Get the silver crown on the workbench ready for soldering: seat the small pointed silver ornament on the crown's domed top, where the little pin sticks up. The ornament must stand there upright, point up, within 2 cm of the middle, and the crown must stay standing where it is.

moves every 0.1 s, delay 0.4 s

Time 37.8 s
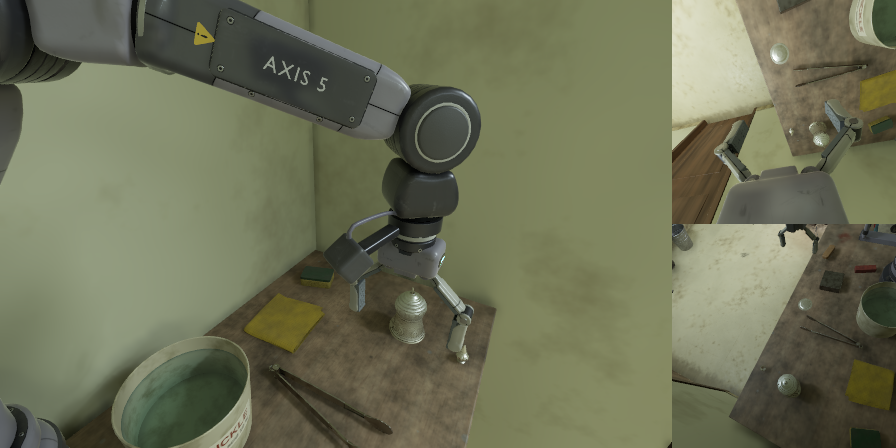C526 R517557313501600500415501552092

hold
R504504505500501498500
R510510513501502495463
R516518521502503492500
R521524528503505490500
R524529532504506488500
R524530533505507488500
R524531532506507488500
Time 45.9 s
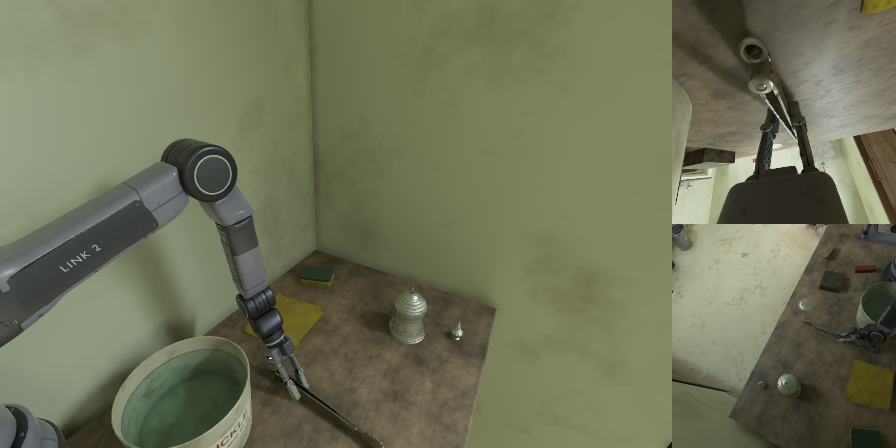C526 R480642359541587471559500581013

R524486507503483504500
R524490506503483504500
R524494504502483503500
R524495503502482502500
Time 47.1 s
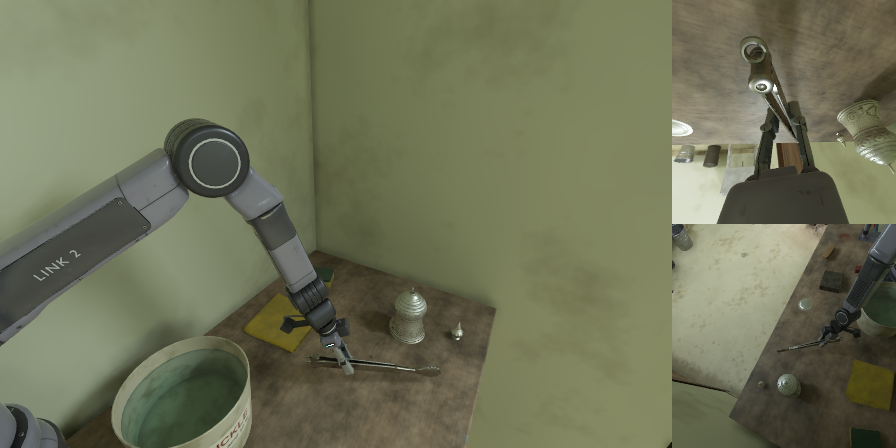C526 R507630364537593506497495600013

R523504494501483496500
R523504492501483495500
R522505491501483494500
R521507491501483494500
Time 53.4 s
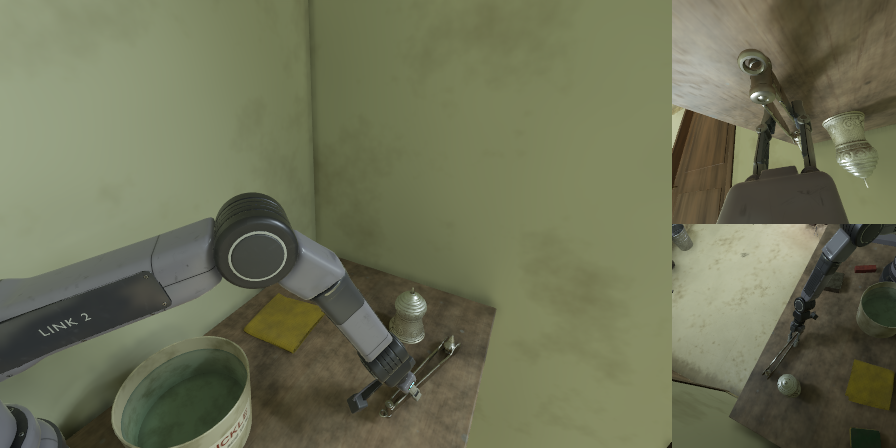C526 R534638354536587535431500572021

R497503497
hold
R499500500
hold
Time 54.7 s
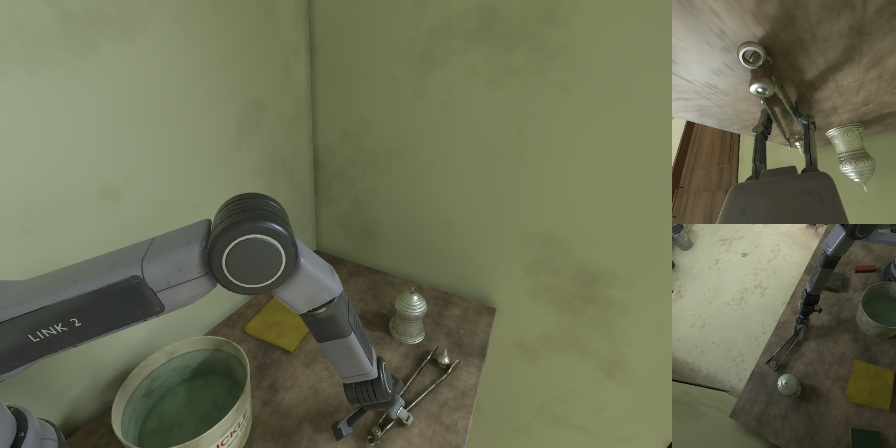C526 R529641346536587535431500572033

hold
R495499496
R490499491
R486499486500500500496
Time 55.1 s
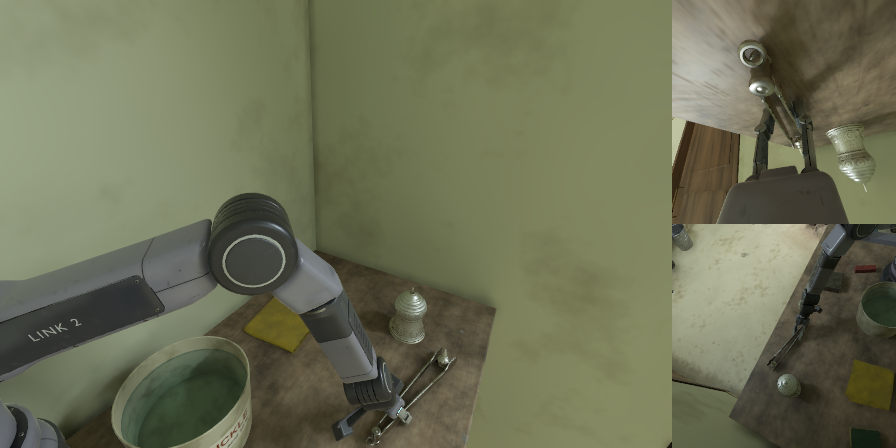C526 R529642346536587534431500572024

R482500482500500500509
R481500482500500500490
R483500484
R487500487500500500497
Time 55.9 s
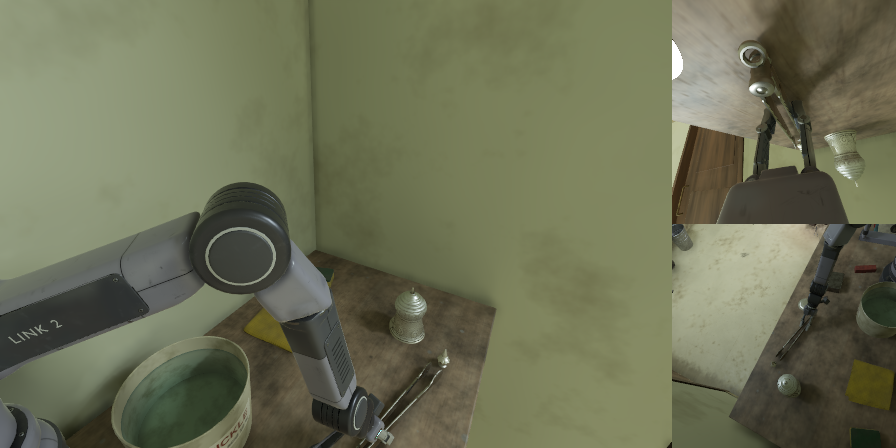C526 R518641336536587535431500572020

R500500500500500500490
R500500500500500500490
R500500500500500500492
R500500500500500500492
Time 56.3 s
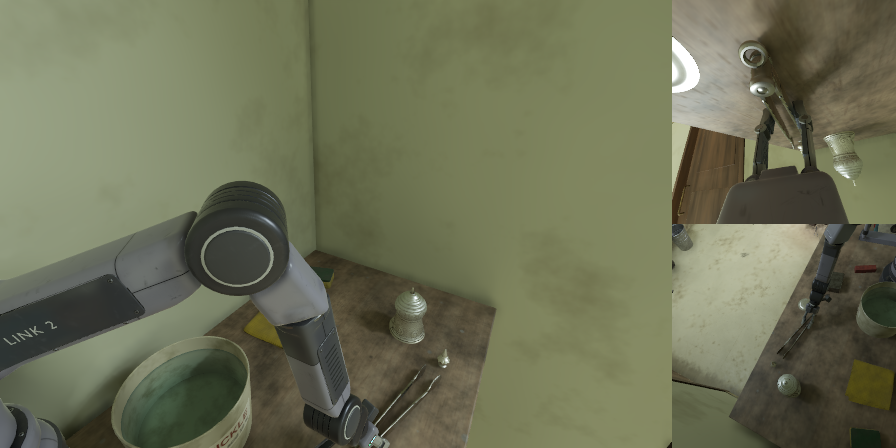C526 R517641335536587535431500572023

R500499500500500500493
R500499500500500500493
R500494501500501500494
R500483504501502500500
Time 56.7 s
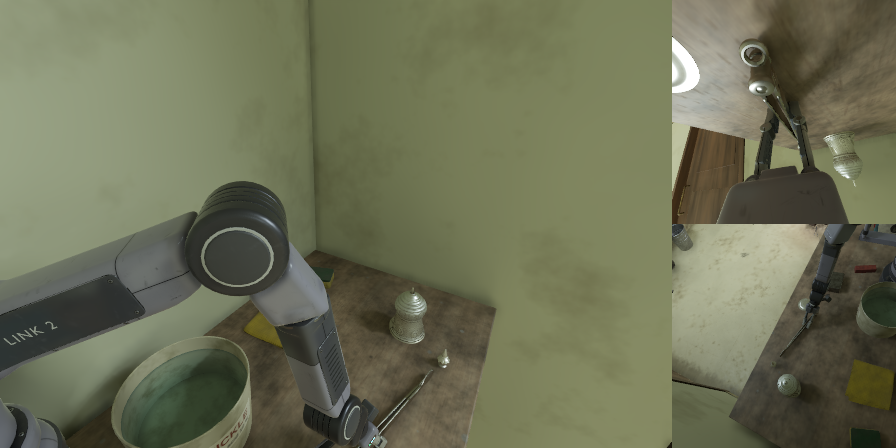C526 R517641335536587535431500572013

R497474510501505502500
R490470517501511506500
R484473520501514509500
R483480520501515510500
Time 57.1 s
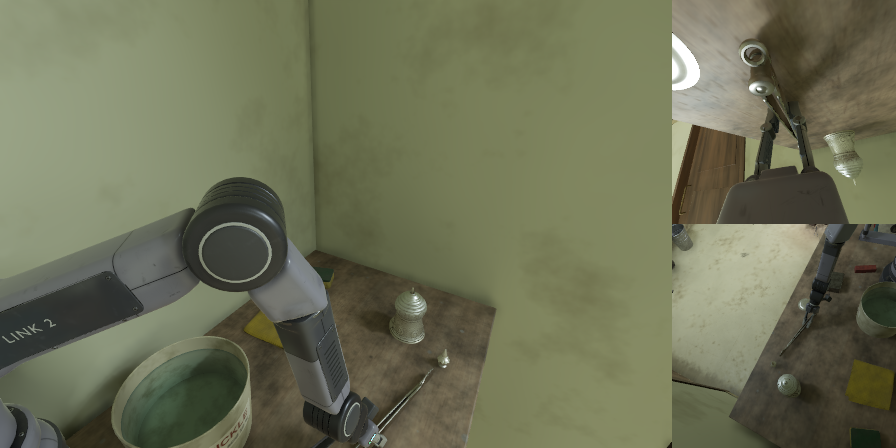C526 R517638335536587534432500573013

R482487518500516509500
R482490516498517508500
R483493514498517507500
R483495513498517506500
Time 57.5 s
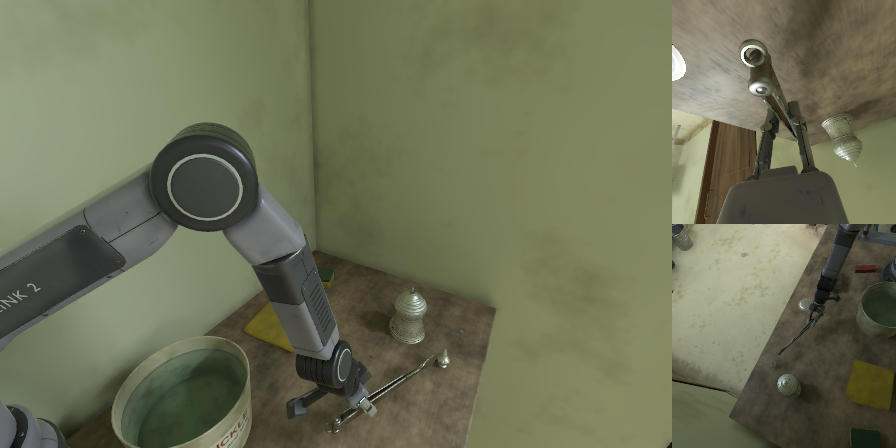C526 R512628342533590529445493583013

R483496512497517505500
R485497510496516504500
R486498509497516502500
R486499508497516500500
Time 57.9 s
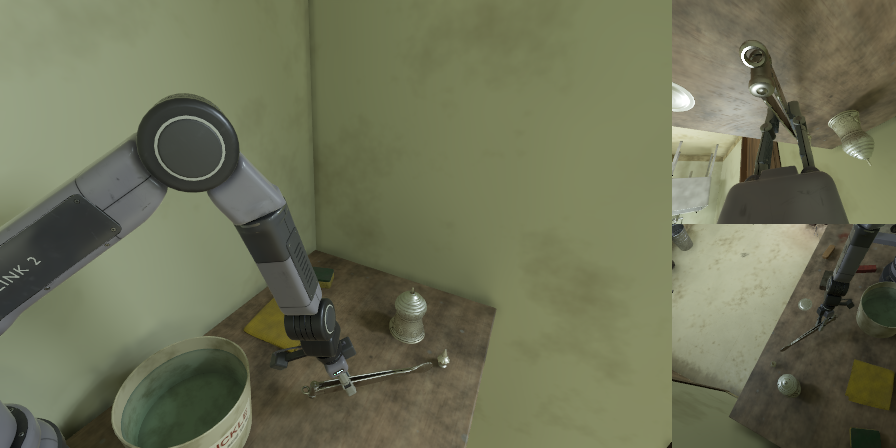C526 R504624349528594519470490595013

R486501507496516499500
R486502507496518498500
R486503507496518497500
R487504506496518496500
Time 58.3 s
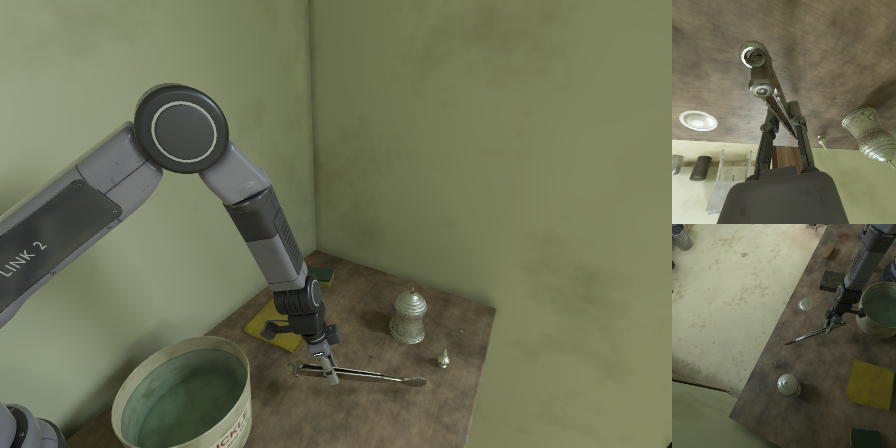C526 R496623354526596505498495600013

R487507506497518494500
R487509506497517493500
R487512505497517492500
R487516504497516491500
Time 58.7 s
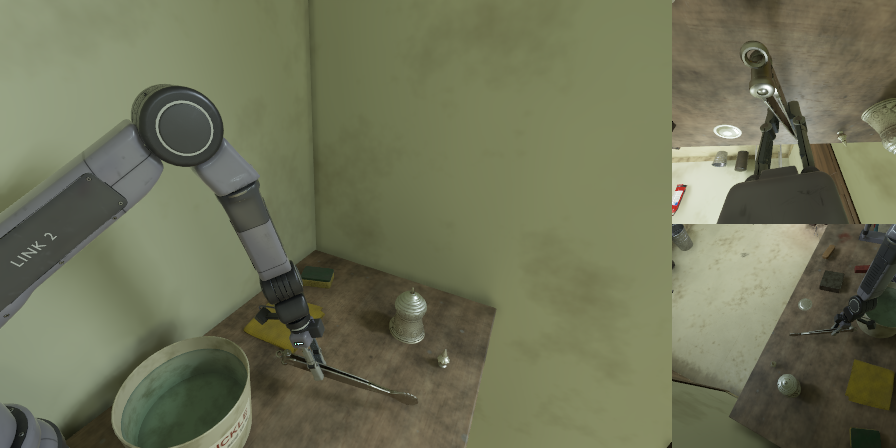C526 R490624357530595492524501597013

R488519504498514492500
R490522502498511493500
R492522500498507495500
R495519499498504498500
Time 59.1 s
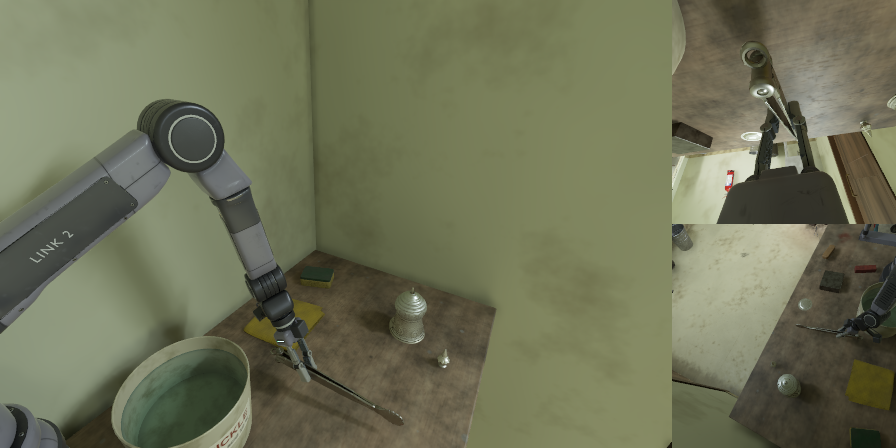C526 R485629359537591480546501589013

R497514499
R498508499
R499504500
R500502500500500501500
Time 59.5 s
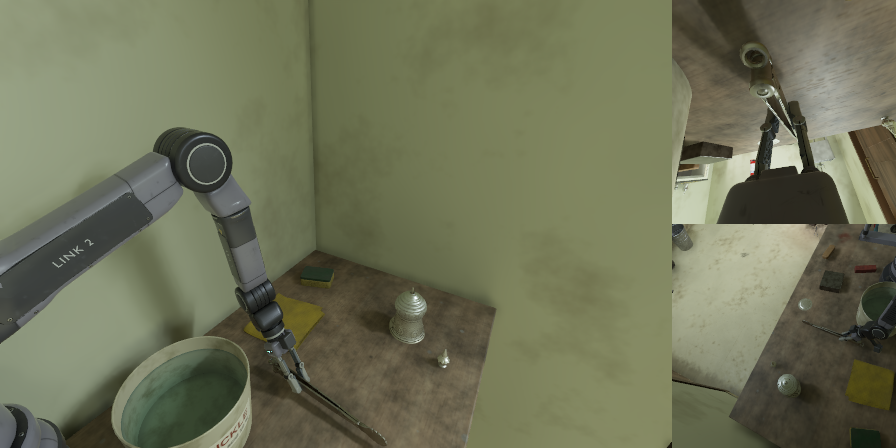C526 R481638359541587472558499582013

hold
hold
R500500500500500500540
R500500500500501500540
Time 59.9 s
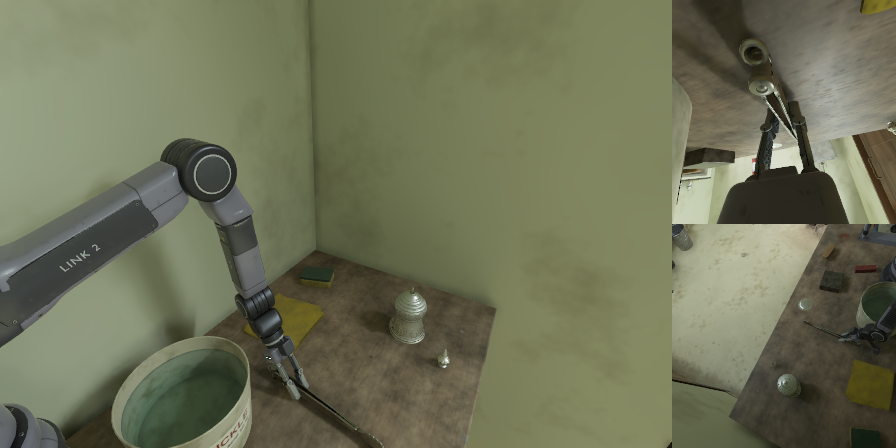C526 R480642359541586471559499581013

R500500500500500500540
R500500500500500500534
hold
hold
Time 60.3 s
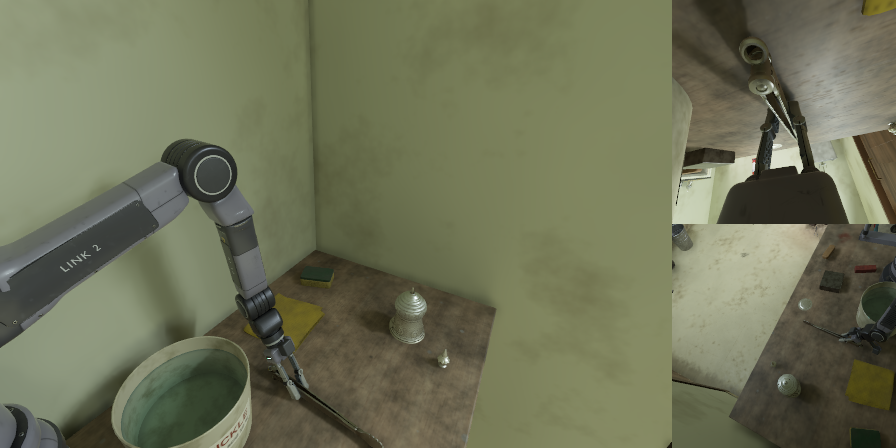C526 R480642359541586470559500581021

hold
hold
hold
hold
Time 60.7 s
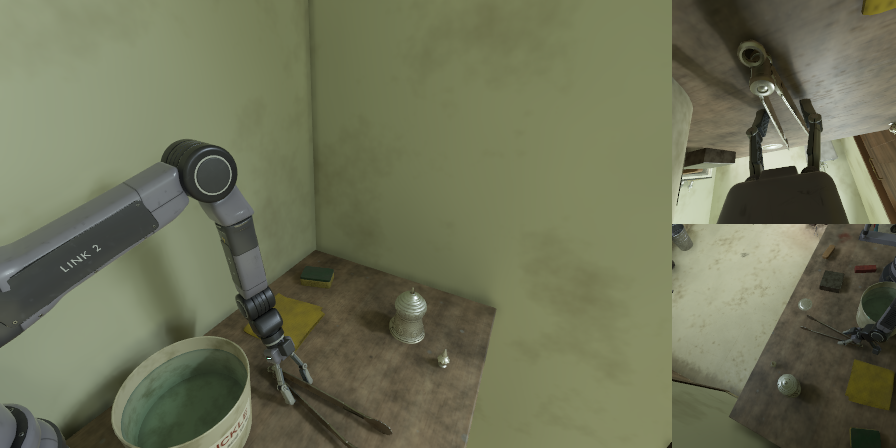C526 R480642359541586470559500581045

R500487500
R502474500501499501500
R510471502504497502500
R520473504507495503500
R531475506508490503500
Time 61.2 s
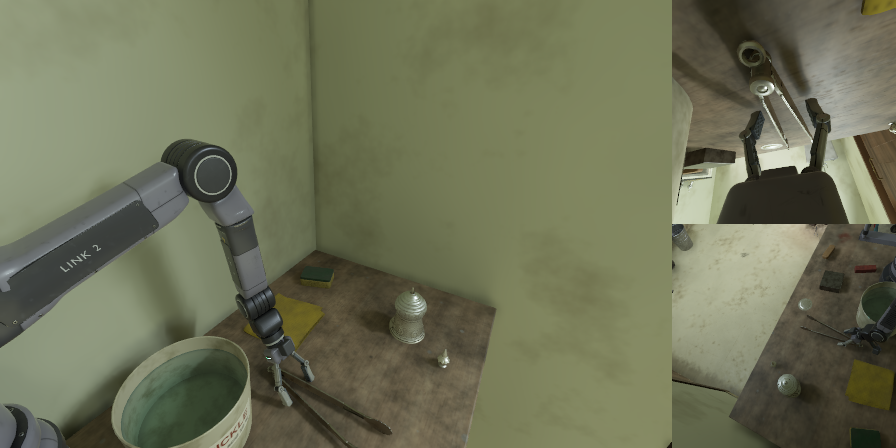C526 R480642359541586470559500581055

R538478507508486502500
R540483507507485500500
R540487507506484498500
R537491507504485495500
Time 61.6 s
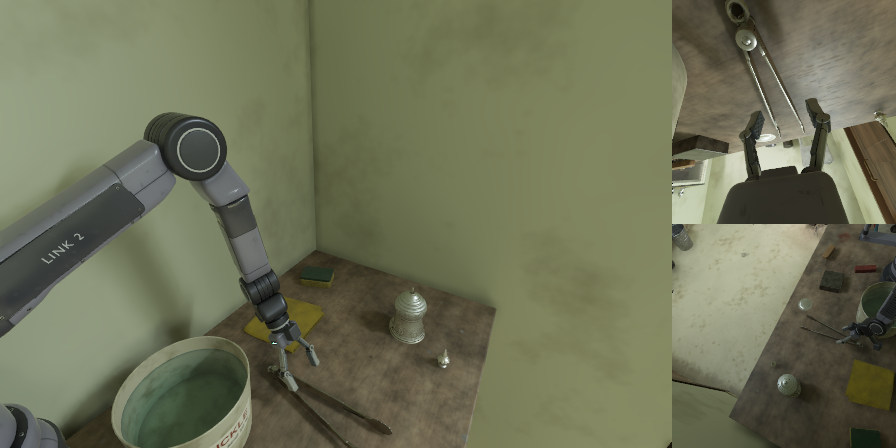C526 R485630360539589477555497583055

R534493506503486493500
R530496505503487492500
R526497505503488492500
R522498505504490493500
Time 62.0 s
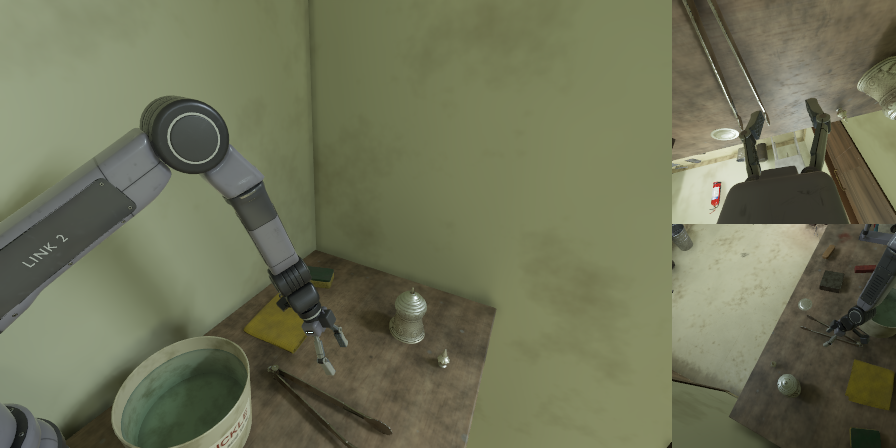C526 R504622363543590498533487594055

R520498504504491495500
R520499504504490497500
R523500505503489497500
R528503506500488498500
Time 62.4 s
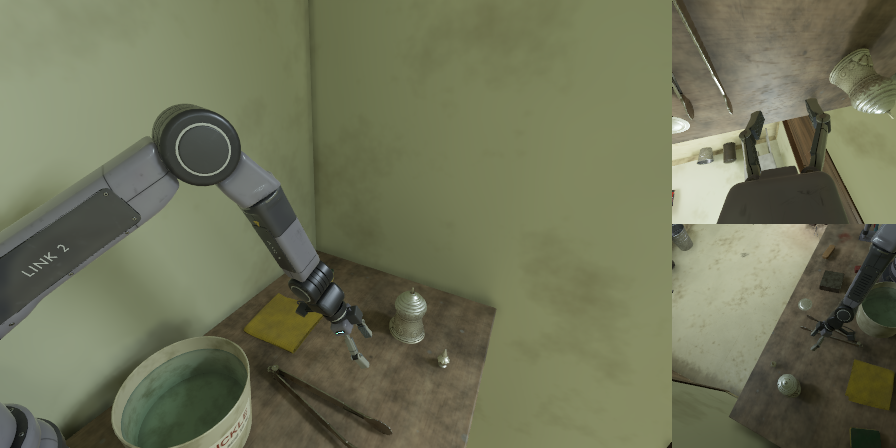C526 R517620366552585511513480597055

R532505506497486498500
R534506505494485497500
R533506505491486496500
R531507505491487496500
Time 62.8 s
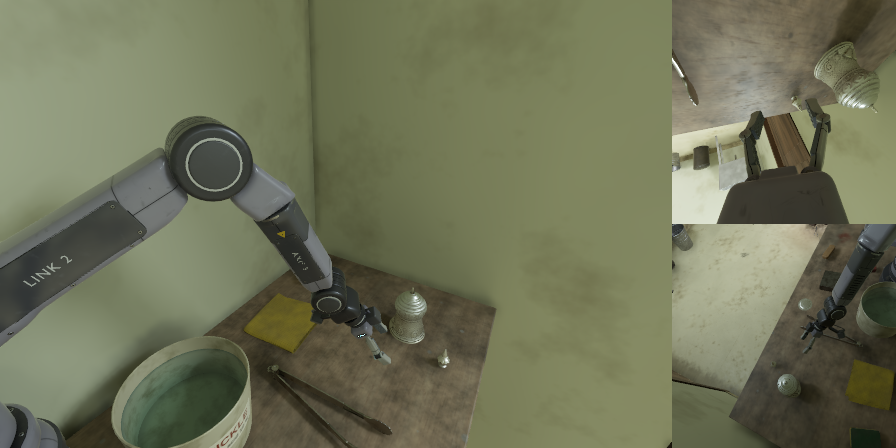C526 R525620367554581522499475597055

R527508505492488496500
R523510504492489497500
R520511503493491497500
R515509502495493498500
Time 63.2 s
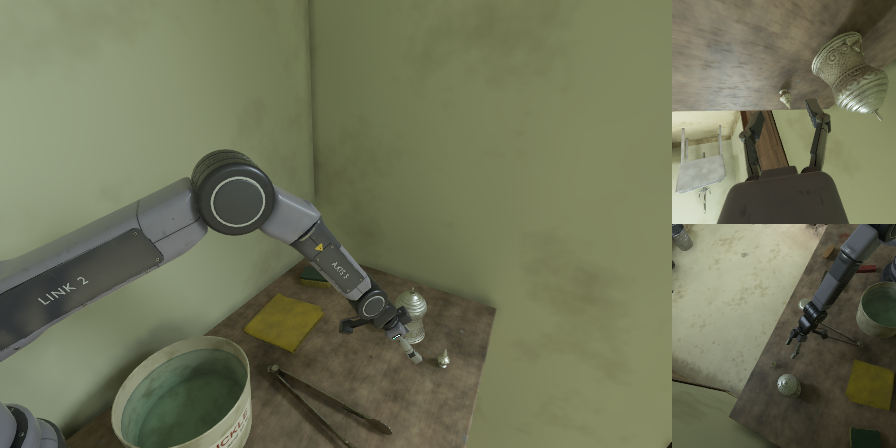C526 R541623370552581526475486596055

R509507502497495499500
R504504501
hold
R500500500500500499500
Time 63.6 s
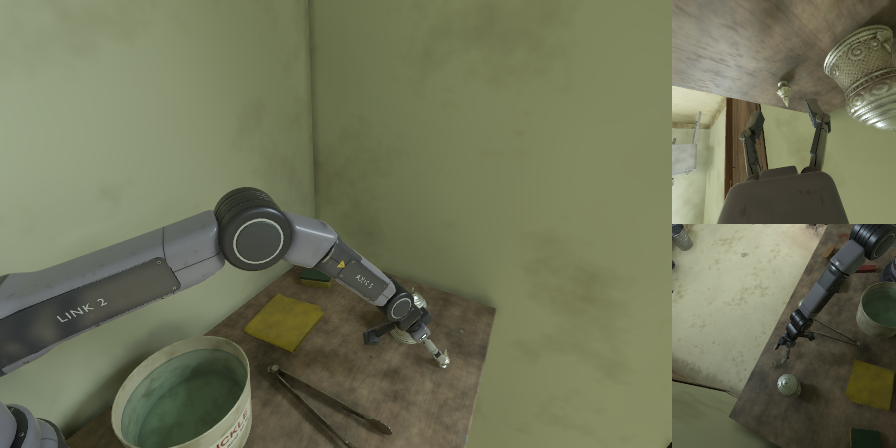C526 R550626372552582525462497592055

hold
hold
R504508502
R508516505
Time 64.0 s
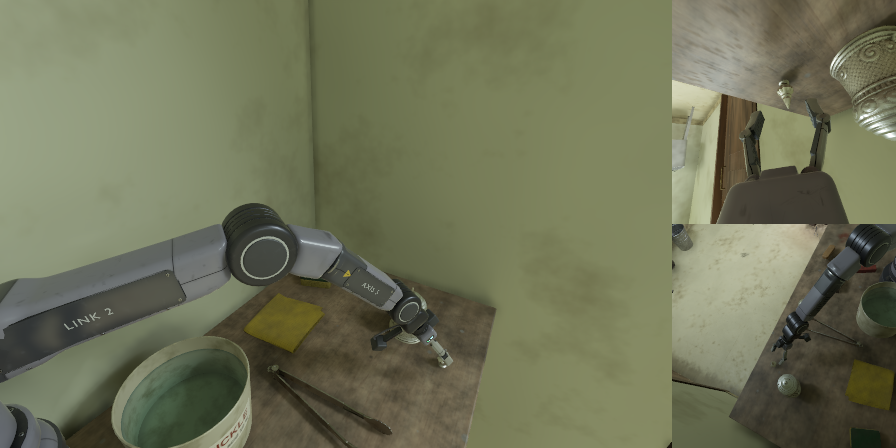C526 R552628372552582525457500591055

R511522507
R514522508
R512519507
R508513504
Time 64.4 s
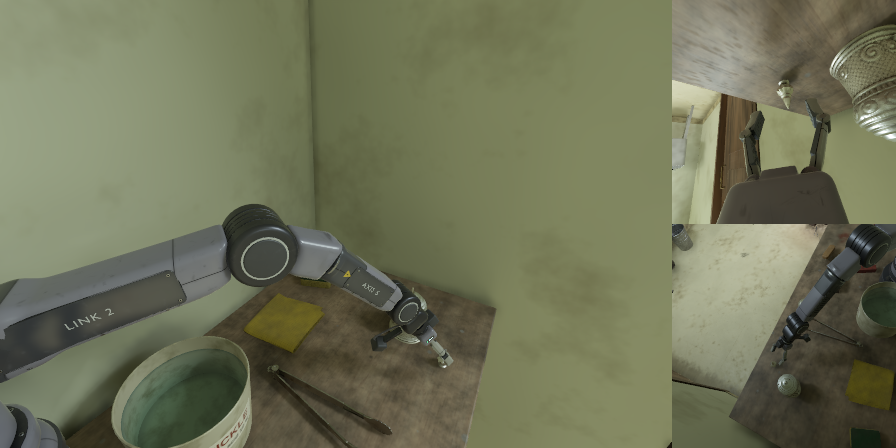C526 R554631373552582525457500590055

R505508502
R503505501
hold
hold
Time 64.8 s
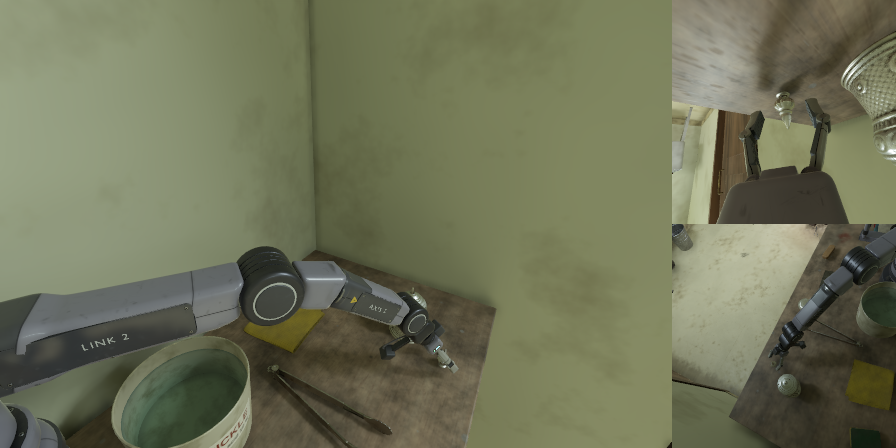C526 R558638376552582525457500590055

R500500500500500500460
R500500500500500500460
R500500500500500500460
R500500500500500500460
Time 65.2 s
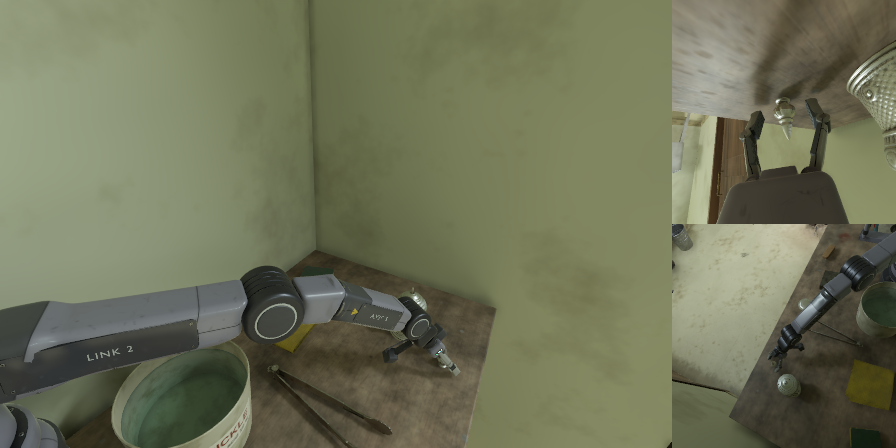C526 R560641376552582525457500590055

R500500500500500500465
hold
hold
hold
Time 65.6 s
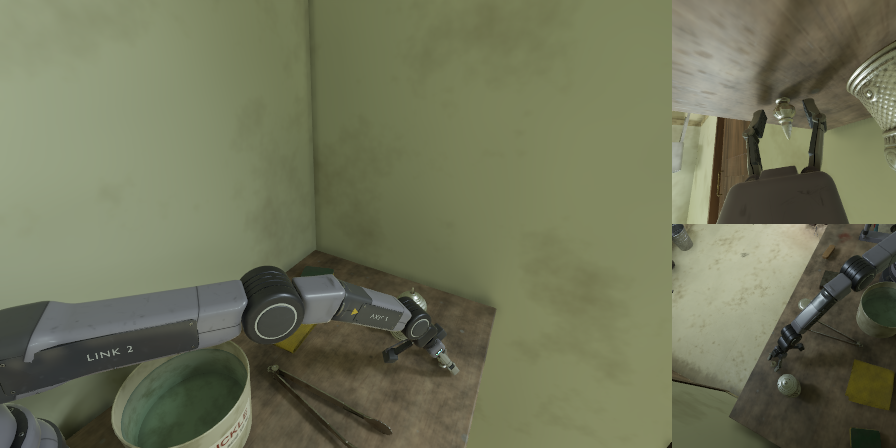C526 R560641376552582525457500590040

hold
hold
R500489501
R500476501
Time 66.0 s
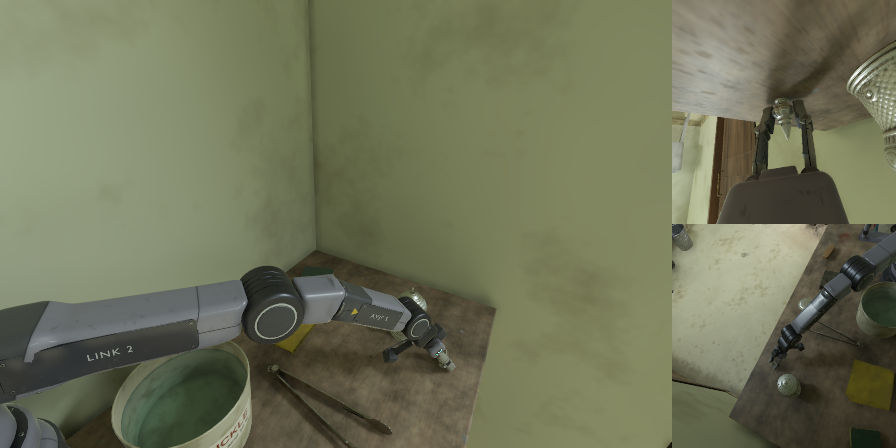C526 R560641376552582525457500590024

R498465504500499500500
R496458506
R495455510500498500500
R493456514500497501500
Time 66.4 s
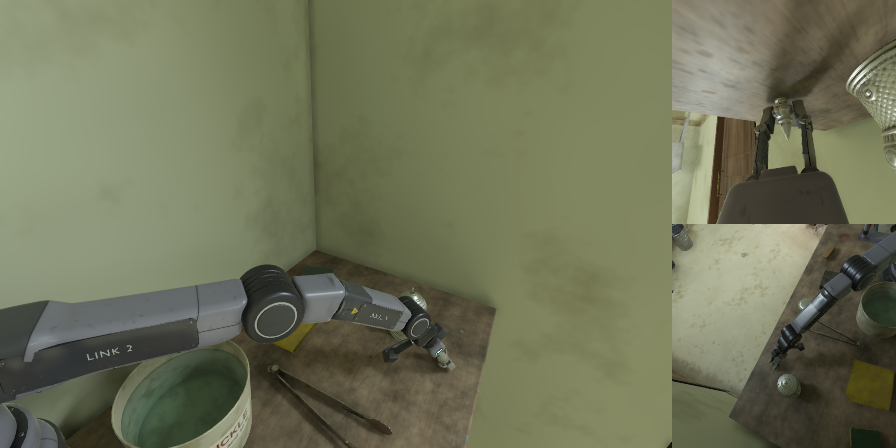C526 R560639376552582525457500590024

R489459518500496501500
R487462521500496500500
R485466526500495500500
R483471530500495500500
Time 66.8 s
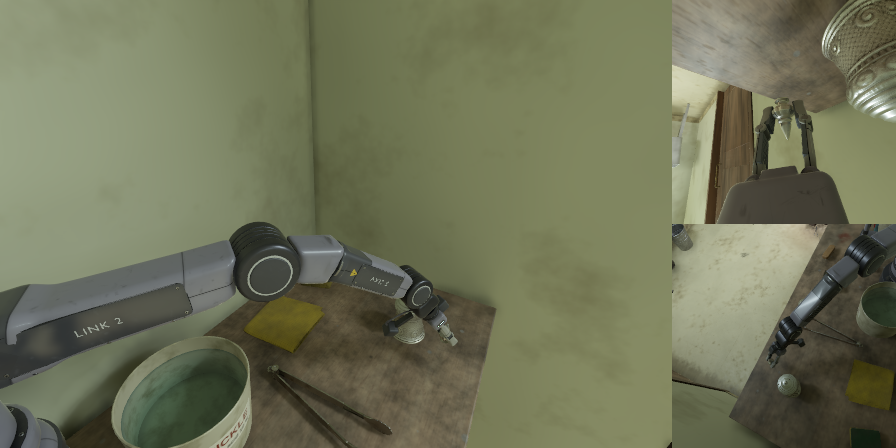C526 R558622379552582526456500590024

R483481531500495500500
R485491528500495500500
R488500521500496500500
R492507514500497500500
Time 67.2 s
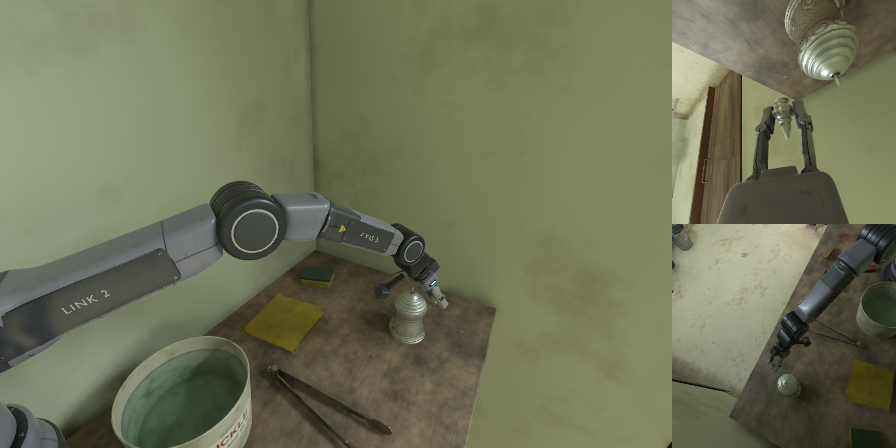C526 R552603390549582529449500586024

R496509507
R499509502
R500507500
R500504500
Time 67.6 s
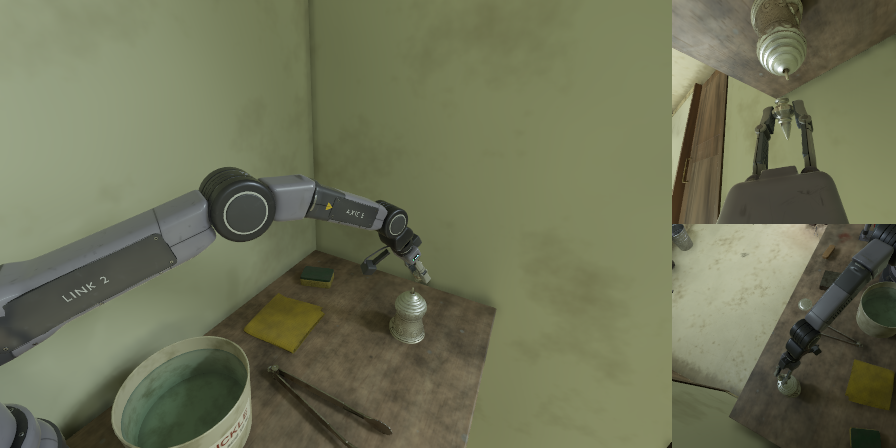C526 R545600401547582532444500583024

hold
hold
hold
R500501500
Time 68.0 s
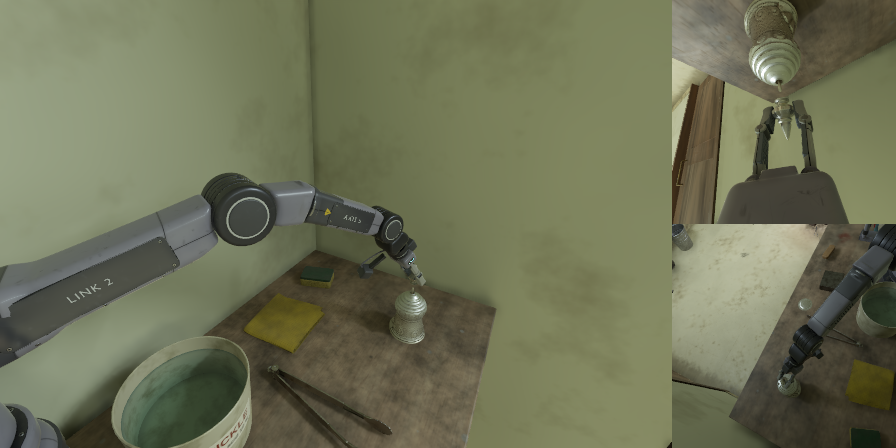C526 R545604402547582533443500582024

R500503500
R500504500
R499505500
R499505500
R500504500
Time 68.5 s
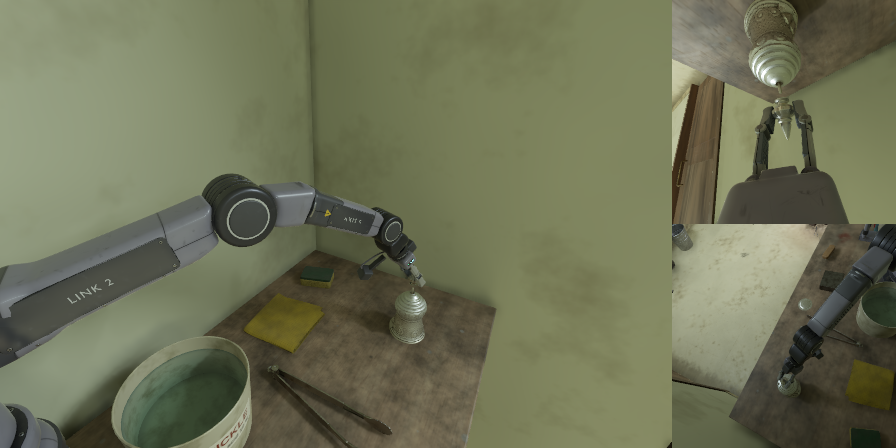C526 R545604402547582533443500582024

hold
R500502500
R500502500
R500503500
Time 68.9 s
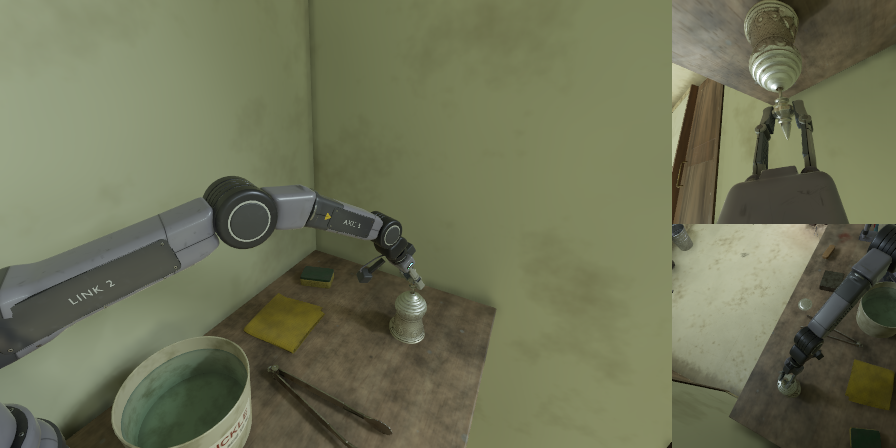C526 R545607402547582533443500582024

R500503500
R500504500
R500505500
R500505500
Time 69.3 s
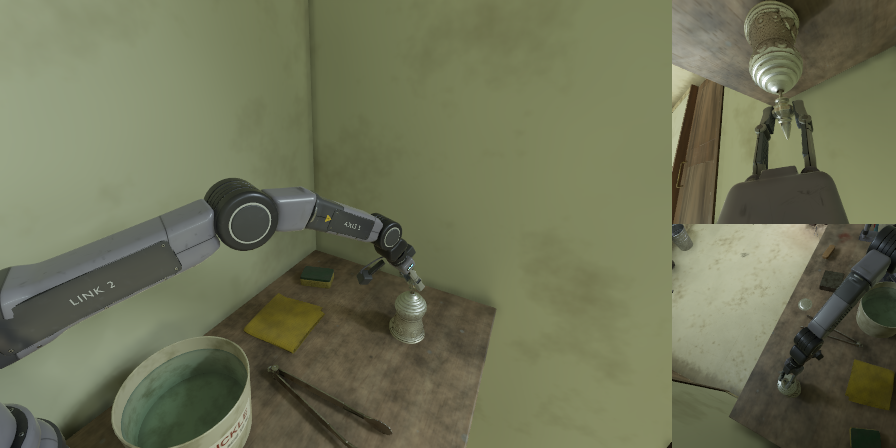C526 R545607402547582533443500582024

R500505500
R500505500
hold
hold
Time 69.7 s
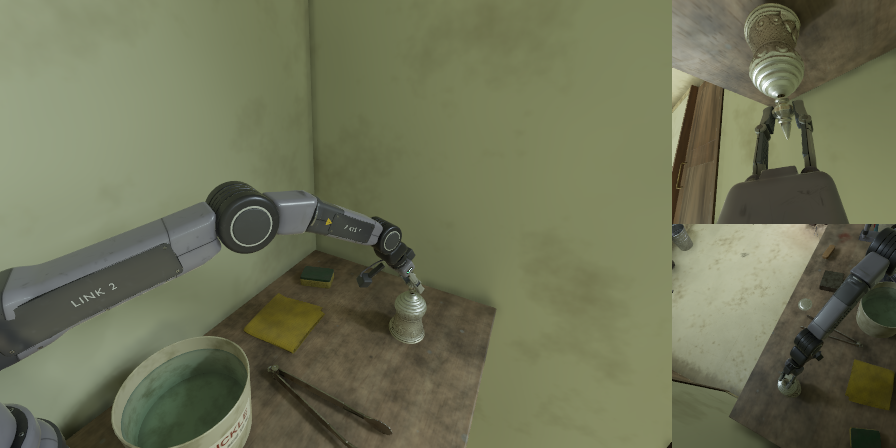C526 R545609402547582533443500582024

R500501500500500500526
hold
hold
hold
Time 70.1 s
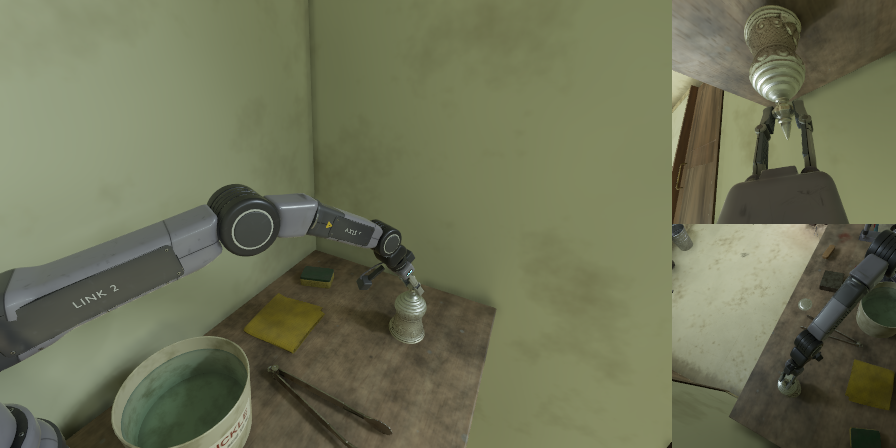C526 R545611402547582533443500582024

hold
hold
R499498499
R495489496
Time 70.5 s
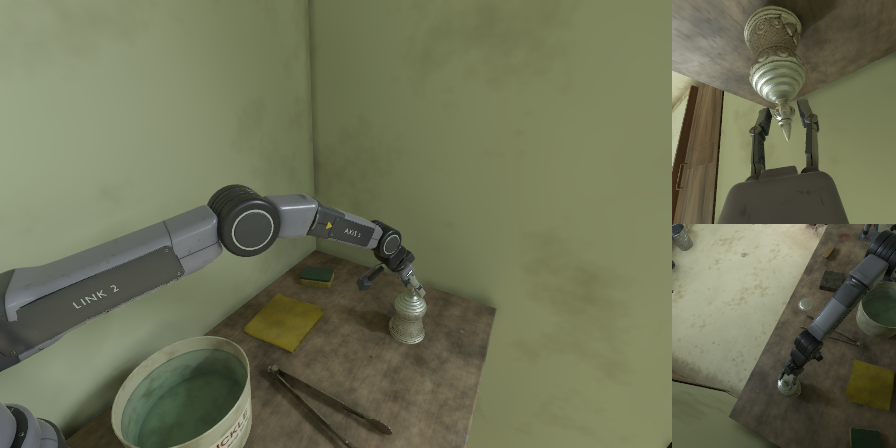C526 R545611402547582533443500582039

R491478494
R486466491
R483459488
R484461489
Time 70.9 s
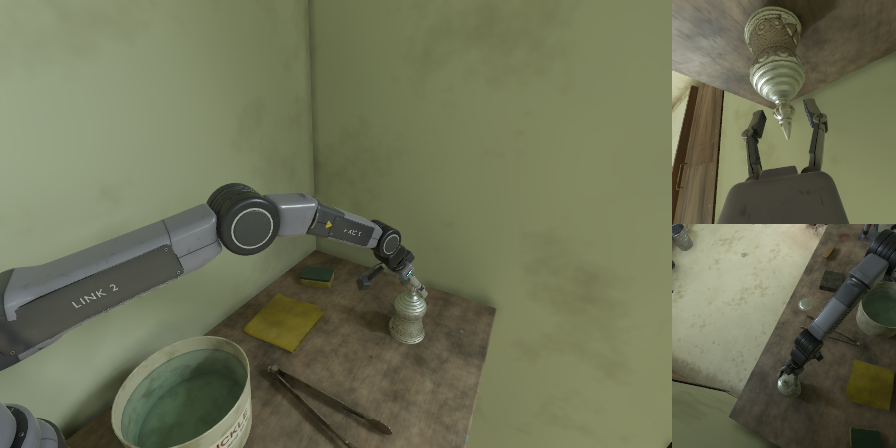C526 R544610402547582533443500582050

R487469491
R491479494
R495487496
R497494498
